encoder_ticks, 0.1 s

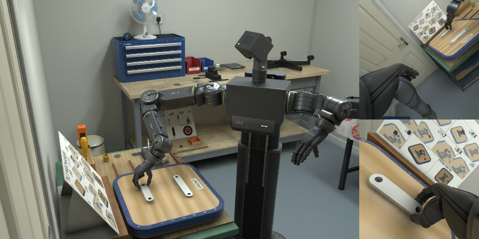R joints 69 75 -95 115 34 -73 105, 468 -393 82, 3 2 -100, 67 -74 0, 25, tips 12 20 104, 21 59 105, 6 58 105, -8 36 47, -19 36 43. L joints 124 79 -107 123 104 -63 0, 431 251 330, 0 0 -100, -71 70 0, 81, tips 13 10 103, 18 -89 104, 3 -90 105, -11 -90 102, -24 -88 86. Torso joints 729. Base. Camera 1565 278 890, -85 -38 -36, -40 91 -1
2831,2897,968,3354,2438,1213,3244,25,12,20,104,21,59,105,6,58,105,-8,36,47,-19,36,43,3461,2950,827,3450,3236,1326,2044,81,13,10,103,18,-89,104,3,-90,105,-11,-90,102,-24,-88,86,729,0,0,2048

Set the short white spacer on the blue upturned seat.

2833,2894,970,3357,2439,1209,3241,11,16,54,89,18,40,99,5,42,99,-8,37,47,-18,36,43,3462,2950,827,3450,3236,1326,2044,81,13,10,103,18,-89,104,3,-90,105,-11,-90,102,-24,-88,86,729,0,0,2048
